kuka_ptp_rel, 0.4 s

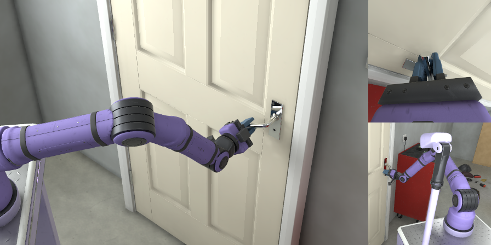R joints 10 68 29 87 -51 -52 50, 1032 171 975, 71 71 0, -47 47 74, 16. Camera 742 -1261 2306, 4 74 -67, 100 -8 -3

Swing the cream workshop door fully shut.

PTP_REL {A1 2.54, A2 -0.43, A3 4.98, A4 1.52, A5 -0.08, A6 2.59, A7 12.79}
GRIP(0.5)
